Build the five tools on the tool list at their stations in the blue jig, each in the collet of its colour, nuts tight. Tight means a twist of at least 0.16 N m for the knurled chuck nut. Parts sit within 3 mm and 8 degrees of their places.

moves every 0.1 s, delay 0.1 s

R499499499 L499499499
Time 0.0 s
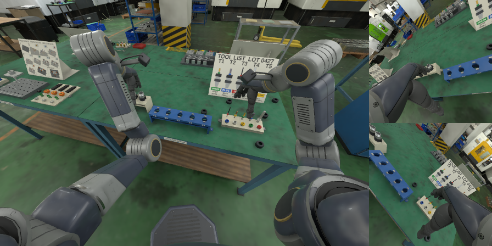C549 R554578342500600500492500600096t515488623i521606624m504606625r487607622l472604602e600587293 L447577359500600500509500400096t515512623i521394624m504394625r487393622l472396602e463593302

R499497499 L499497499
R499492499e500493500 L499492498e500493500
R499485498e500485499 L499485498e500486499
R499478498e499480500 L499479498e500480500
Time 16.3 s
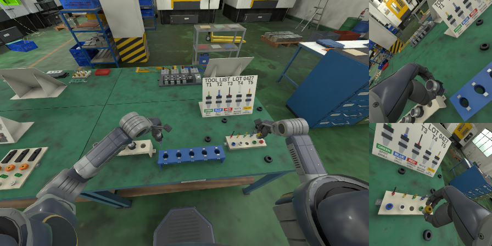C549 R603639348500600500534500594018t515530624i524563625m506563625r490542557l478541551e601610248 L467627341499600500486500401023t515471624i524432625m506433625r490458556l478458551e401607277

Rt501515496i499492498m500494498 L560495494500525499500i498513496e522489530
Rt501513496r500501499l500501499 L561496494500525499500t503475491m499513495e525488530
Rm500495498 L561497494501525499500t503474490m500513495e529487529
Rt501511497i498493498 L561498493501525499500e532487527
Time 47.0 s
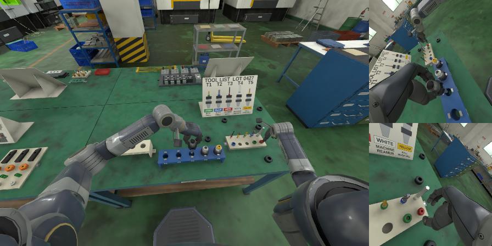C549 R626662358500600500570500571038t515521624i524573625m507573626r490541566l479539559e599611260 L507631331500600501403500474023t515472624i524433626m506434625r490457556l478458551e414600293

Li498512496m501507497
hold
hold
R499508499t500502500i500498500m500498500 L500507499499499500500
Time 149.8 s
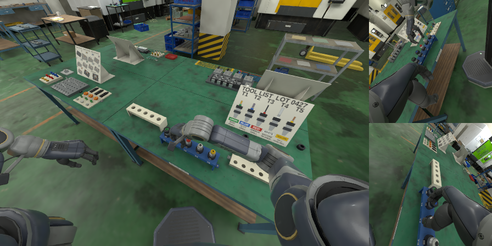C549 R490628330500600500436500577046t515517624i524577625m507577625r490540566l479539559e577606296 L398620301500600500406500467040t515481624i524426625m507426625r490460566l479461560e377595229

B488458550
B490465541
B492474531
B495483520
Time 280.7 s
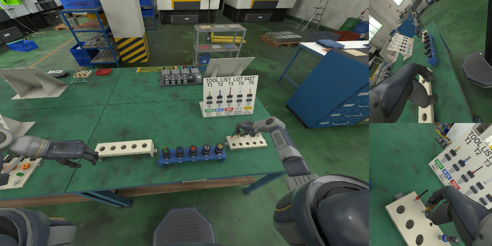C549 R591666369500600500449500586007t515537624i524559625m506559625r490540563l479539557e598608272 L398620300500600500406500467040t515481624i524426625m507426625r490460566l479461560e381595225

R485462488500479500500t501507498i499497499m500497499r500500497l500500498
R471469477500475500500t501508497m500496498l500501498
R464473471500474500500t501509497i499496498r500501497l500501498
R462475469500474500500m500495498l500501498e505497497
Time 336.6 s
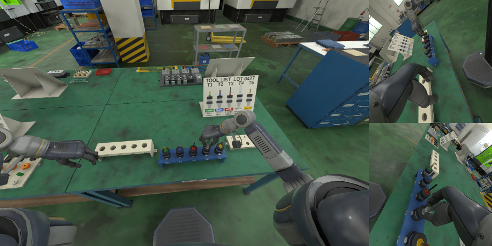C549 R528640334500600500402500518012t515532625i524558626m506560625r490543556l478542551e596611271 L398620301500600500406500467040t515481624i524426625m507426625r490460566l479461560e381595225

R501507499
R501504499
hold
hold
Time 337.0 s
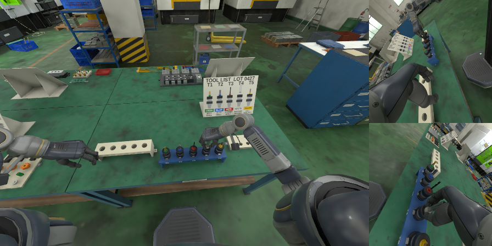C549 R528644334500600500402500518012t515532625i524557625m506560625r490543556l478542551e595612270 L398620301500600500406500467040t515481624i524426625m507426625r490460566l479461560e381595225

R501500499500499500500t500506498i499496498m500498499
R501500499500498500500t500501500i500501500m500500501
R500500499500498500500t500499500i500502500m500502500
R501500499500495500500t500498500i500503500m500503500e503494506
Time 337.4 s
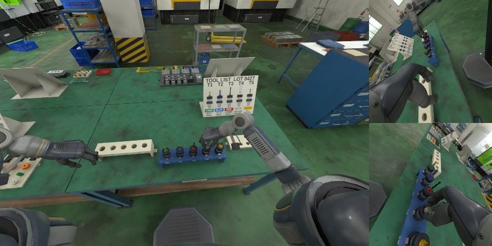C549 R528644334500600500401500517014t515530625i524558625m506560625r490543556l478542551e595612270 L398620301500600500406500467040t515481624i524426625m507426625r490460566l479461560e381595225

R501500499500480500500t500497500i500504500m500505500
R501501499500463500500t500493500i500511500m500508500r500499502l500499501
R500500500500455500500t500486500i501520500m500516500r500497503l501497503
R500500500500452500500t500489500i500522500m500518500r500498506l501498505
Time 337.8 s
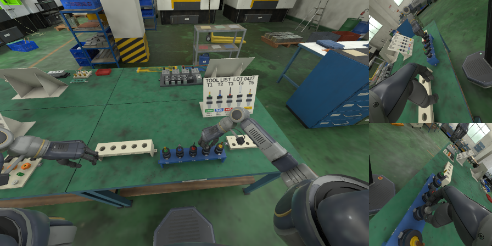C549 R529644334500600500403500477025t515526625i524565625m506566625r490542557l478541551e596607279 L398620301500600500406500467040t515481624i524426625m507426625r490460566l479461560e381595225

R500500500500451500500i500511500r500499504l500499504e484474545
R500499500500452500500i499500500m500502500r500500503l500500502
R500499499500452500500m500497500r500500502l500500503e478470539
R500499499500452500500m500496500r500500502e479459539
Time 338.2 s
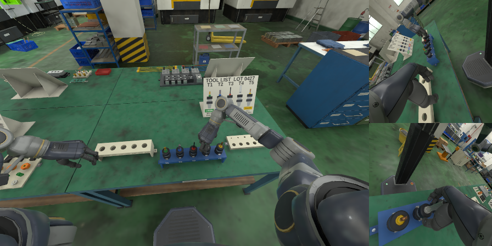C549 R528644334500600500444500417048t515516625i524579625m506580625r490540562l478539556e589596298 L398620300500600500406500467040t515481624i524426625m507426625r490460566l479461560e381595224

R501499500500452500500r500500502l500500503e477456536
R501500500500452501500r500500502e474458531
R501500499500452501500r500500502e472463525
R501500499500456500500r500500502l501500501e475471517
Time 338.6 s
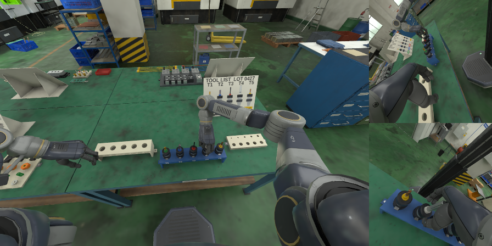C549 R529644334500600500516500401046t515516625i523577625m506577625r490540564l478539559e579578313 L398620300500600500406500467040t515481624i524426625m507426625r490460566l479461560e381595224

R500503499500473500500
R501507499500491500500
R502508499
R502506499
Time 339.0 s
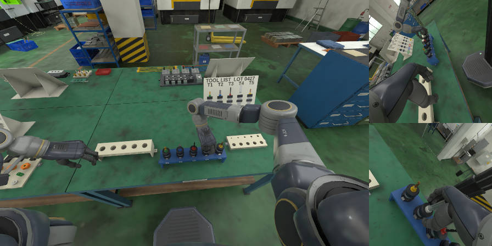C549 R529646334500600500548499412046t515516625i523577625m506577625r490540566l479539559e572571318 L398620300500600500406500467040t515481624i524426625m507426625r490460566l479461560e381595225

hold
hold
hold
hold
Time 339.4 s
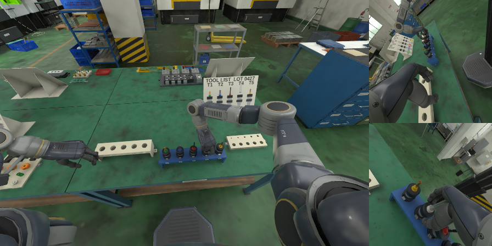C549 R529647334500600500548500412046t515516625i523577625m506577625r490540566l479539559e572572318 L398620300500600500406500467040t515481624i524426625m507426625r490460566l479461560e381595224

Rt500505499i500496500m500496500
R501500499i500495500m500495500
Rt500506500
Ri500495500m500495500
Rt500499500i500499500m500499500
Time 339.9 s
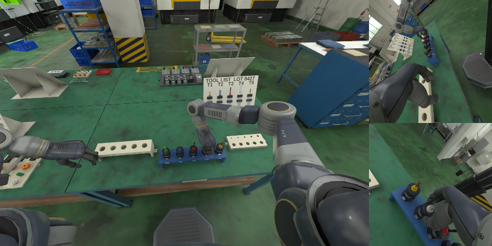C549 R528647334500600500547500412038t515520624i524574625m506573625r490540566l479539559e572572318 L398620300500600500406500467040t515481624i524426625m507426625r490460566l479461560e381595225

Rt502516496i499492498m500492497r500500499l500500499
Rt504534488i498484495m499485494r500500497l500500497
Rt505545480i498477493m499478491
R501499499500503500500r500500497
R501499499500521500500t506543480i497475492m500477491r500500497l501501498
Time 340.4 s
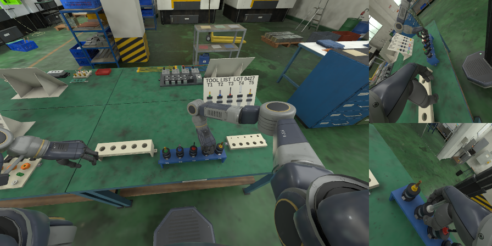C549 R528648334500600500547500412033t514524624i524572625m506571625r490540563l479539557e572572318 L398620300500600500406500467040t515481624i524426625m507426625r490460566l479461560e381595225

R502499499501541500500l501501498e521509490
R502499499501550501500r500500497l501501498
R502499499500551501500r500500497l500500498e533511481
R502499499500550500500
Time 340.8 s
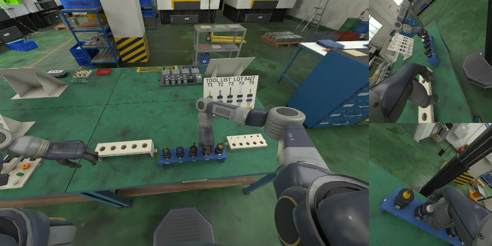C549 R529648334500600500497500400033t514524624i524572625m507571625r490540560l479540555e580576313 L398620300500600500406500467040t515481624i524426625m507426625r490460566l479461560e381595224

R502500498500550500500r500501497l500500498e537510472
R502500498500551500500
R502500498501551500500e537510462
R501500498501551500500r500501499l500501499
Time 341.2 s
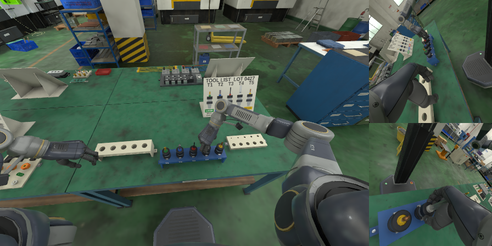C549 R529648334501600499428500431033t514524624i523572625m507571625r490541557l479540552e596581301 L398620300500600500406500467040t515481624i524426625m507426625r490460566l479461560e381595224

R501500498501550501500e530505460
R501500498501547501500
R501500498500545500500r499502499l500501499
R501500497500543499500
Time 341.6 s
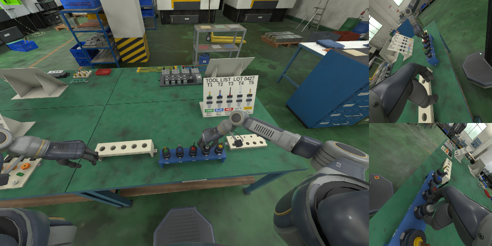C549 R529648334500600500400500500033t514524624i524572625m507571625r490541556l478541552e609583284 L398620300500600500406500467040t515481624i524426625m507426625r490460566l479461560e381595225

R500500497500540500500e506516473
R500500497500539500500e496538468
R500500497501540499500
R499500498501541499500
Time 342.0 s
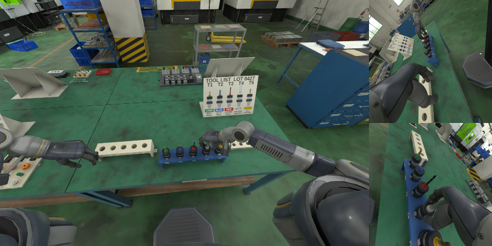C549 R529648334500600499420500560033t514524624i523572625m507571625r490543556l478542551e612590272 L398620301500600500406500467040t515481624i524426625m507426625r490460566l479461560e381595225

R499500498500545499500
R499500499500548499500t508544480
R499500499501544499500
R500499499501536499500
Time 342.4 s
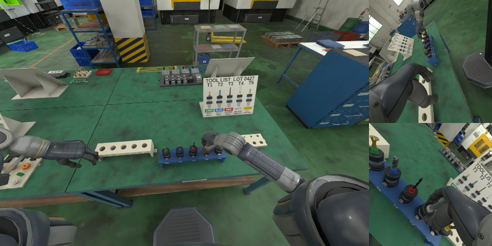C549 R528648334499600499475501597033t512523624i524571625m507571625r490543556l478542551e599610264 L398620301500600500406500467040t515481624i524426625m507426625r490460566l479461560e381595225

R501499499500527499500t512544480i497477493
R501500499500519499500
R501500499500511499500t515544479i497478493
hold
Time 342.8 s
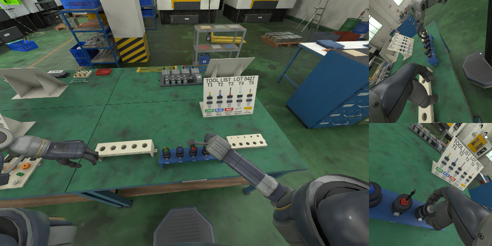C549 R528648334500600500518500598032t508524623i524570625m508572625r490543556l478542551e586620264 L398620301500600500406500467040t515481624i524426625m507426625r490460566l479461560e381595225

hold
Rt518544479m497476490
Rt518542482i496480494m497478491
Rt509520495i498491498m499490497
R502499499500501500500t500499500i500501500m501500500
R502499499500500500500t500498500i500502500m501502500
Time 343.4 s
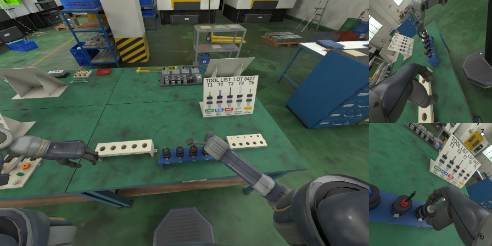C549 R528648334500600500520500598033t508524623i525570625m507572625r490543556l478542551e585621265 L398620301500600500406500467040t515481624i524426625m507426625r490460566l479461560e381595225

R502499499500499500500t500498500i500503500m501503500
R501493498t500497500i500504500m500504500
R501485498499498500500t503490500i499510500m500508500r500499502l500499501
R500475499499496500500t505492500i499508500m499506500r500498506l501498505
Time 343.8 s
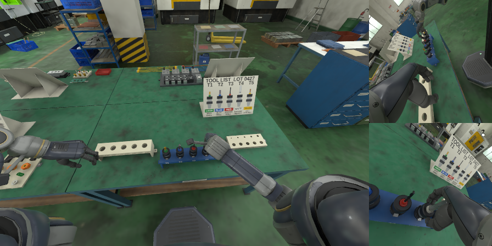C549 R529646334500600500519500598039t507520624i525573625m508575625r490543556l478542551e585621265 L398620301500600500406500467040t515481624i524426625m507426625r490460566l479461560e381595225

R500468500500494501500t506495501i499504500m499502500r500499504l500498503
R500461499500492501500t505500501m499499500r500497505l501498506e506489523
R502455499500492500500i499499500m499498500r500498504e507484531
R513458495500492500500m499499500l501499504
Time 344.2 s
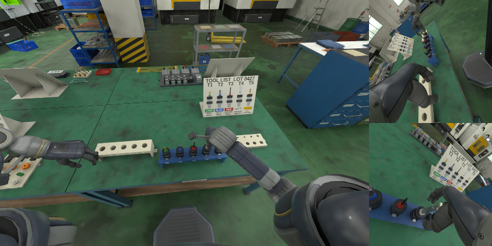C549 R528633334500600500510500599053t513513624i524580625m507580625r490541561l478540555e587618272 L398620301500600500406500467040t515481624i524426625m507426625r490460566l479461560e381595225

R529466489500492500500
R541474485500492500500r500500502
R547481483500492500500l500500501
R548485483500492500500r500501501e519497457
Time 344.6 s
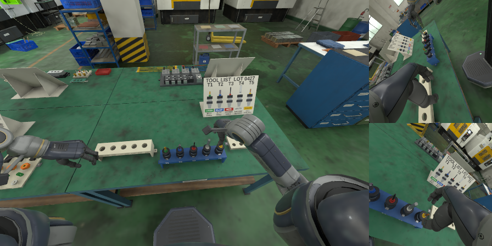C549 R539617330500600500498500600051t515514625i524580625m506579625r490539564l479539559e594613271 L398620300500600500406500467040t515481624i524426625m507426625r490460566l479461560e381595225

R548487483500492500500r500501501e515497456
R548490483499492500500e509499457
R548493483499492500500e504499460
R545496484500492500500
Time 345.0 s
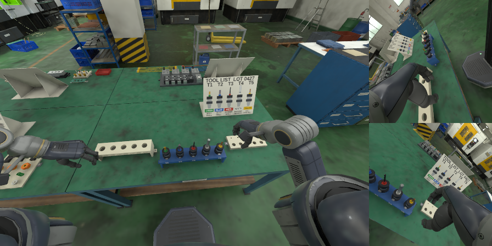C549 R560611323500600500485500599051t515514625i524580625m506579625r490540566l478539560e599613252 L398620301500600500406500467040t515481624i524426625m507426625r490460566l479461560e381595225

R540499486500492500500
R530504489500494500500
R519508493500496499500
R509507496e491507497
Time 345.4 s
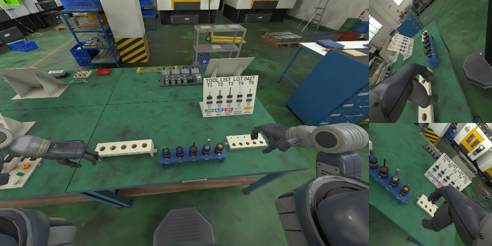C549 R578611317500600500474500597051t515514625i524580625m506579625r490540566l478539560e597613239 L398620301500600500406500467040t515481624i524426625m507426625r490460566l479461560e380595225

R503503498499499500500
hold
R500500499500500500500
hold
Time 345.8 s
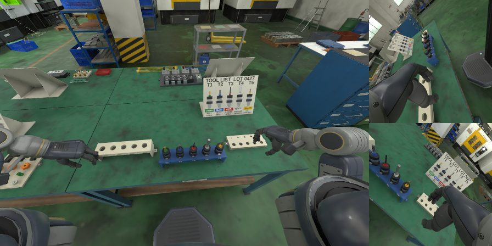C549 R580613316500600499472501596051t515514625i524580625m506579625r490540566l478539560e595615238 L398620301500600500406500467040t515481624i524426625m507426625r490460566l479461560e381595225

hold
hold
hold
hold
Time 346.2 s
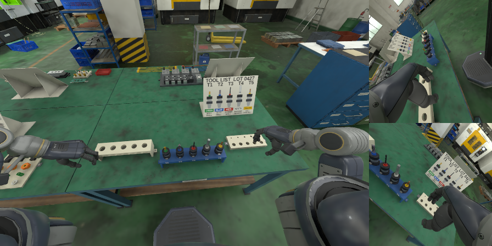C549 R580613316500600500472500596051t515514625i524580625m506579625r490540566l478539560e595615238 L398620301500600500406500467040t515481624i524426625m507426625r490460566l479461560e380595225

hold
hold
hold
hold
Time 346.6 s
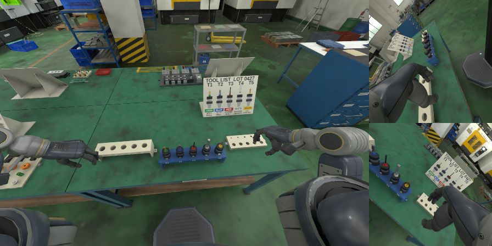C549 R580613316500600500472500596051t515514625i524580625m506579625r490540566l478539560e595615238 L398620301500600500406500467040t515481624i524426625m507426625r490460566l479461560e381595225

hold
hold
hold
hold
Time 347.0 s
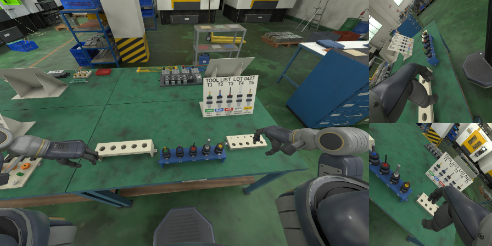C549 R580613316500600500472500596051t515514625i524580625m506579625r490540566l478539560e595615238 L398620301500600500406500467040t515481624i524426625m507426625r490460566l479461560e381595225

done
